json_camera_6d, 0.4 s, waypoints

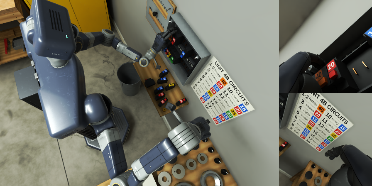R 210 147 653, -4 39 92, 89 -40 20, 96, tips 15 -12 123, 24 105 124, 6 106 125, -10 40 66, -21 39 60. L 206 -346 943, 84 -53 11, 10 34 93, 69, tips 16 -4 125, 23 -87 125, 6 -88 125, -10 -43 56, -22 -42 51. Base. Camera 1989, 3 -39 -92
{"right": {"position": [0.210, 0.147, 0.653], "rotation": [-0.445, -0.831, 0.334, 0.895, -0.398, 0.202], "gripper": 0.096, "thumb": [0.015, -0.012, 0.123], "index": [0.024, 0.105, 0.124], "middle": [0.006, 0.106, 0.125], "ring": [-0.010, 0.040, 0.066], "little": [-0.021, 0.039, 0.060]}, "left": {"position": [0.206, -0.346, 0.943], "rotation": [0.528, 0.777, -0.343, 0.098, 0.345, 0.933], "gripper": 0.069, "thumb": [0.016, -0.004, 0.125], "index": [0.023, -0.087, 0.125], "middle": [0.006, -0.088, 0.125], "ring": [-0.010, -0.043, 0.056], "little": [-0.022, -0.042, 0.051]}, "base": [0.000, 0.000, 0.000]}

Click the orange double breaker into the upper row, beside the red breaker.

{"right": {"position": [0.208, 0.147, 0.652], "rotation": [-0.445, -0.831, 0.334, 0.895, -0.397, 0.203], "gripper": 0.096, "thumb": [0.015, -0.012, 0.123], "index": [0.023, 0.106, 0.124], "middle": [0.006, 0.106, 0.125], "ring": [-0.010, 0.040, 0.066], "little": [-0.021, 0.039, 0.060]}, "left": {"position": [0.202, -0.344, 0.942], "rotation": [0.528, 0.776, -0.344, 0.100, 0.345, 0.933], "gripper": 0.074, "thumb": [0.016, -0.001, 0.125], "index": [0.023, -0.091, 0.125], "middle": [0.006, -0.091, 0.125], "ring": [-0.011, -0.043, 0.055], "little": [-0.021, -0.042, 0.051]}, "base": [0.000, 0.000, 0.000]}
